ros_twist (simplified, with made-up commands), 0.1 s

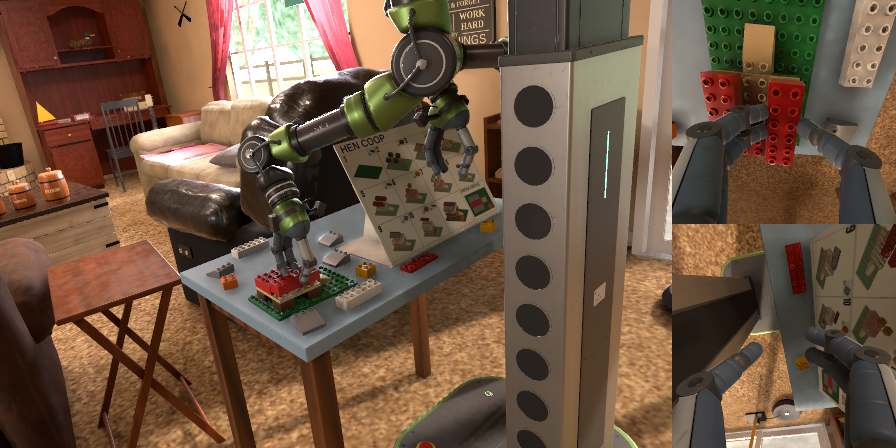R 121 18 202, 0 0 -100, 100 -8 0, 43, tips 0 -31 145, 12 29 147, -12 29 147. L 236 362 65, 6 0 -100, -100 6 -6, 25, tips 0 20 144, 12 -22 146, -12 -22 146. Base. Camera -511 834 462, 74 -58 -33, -65 -75 -13

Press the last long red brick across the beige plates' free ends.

right_twist: {linear: {x: 0.000, y: 0.000, z: 0.000}, angular: {x: 0.00, y: 0.00, z: 0.00}}
right_gripper: {position: 0.043}
right_thumb: {thumb_x: 0.000, thumb_y: 0.000, thumb_z: 0.000}
right_index: {index_x: 0.000, index_y: 0.000, index_z: 0.000}
right_middle: {middle_x: 0.000, middle_y: 0.000, middle_z: 0.000}
left_twist: {linear: {x: 0.004, y: 0.003, z: -0.014}, angular: {x: 0.00, y: 0.00, z: 0.00}}
left_gripper: {position: 0.010}
left_thumb: {thumb_x: 0.000, thumb_y: 0.000, thumb_z: 0.000}
left_index: {index_x: 0.000, index_y: 0.000, index_z: 0.000}
left_middle: {middle_x: 0.000, middle_y: 0.002, middle_z: -0.010}
cmd_vel: {linear: {x: 0.000, y: 0.000}, angular: {z: 0.00}}
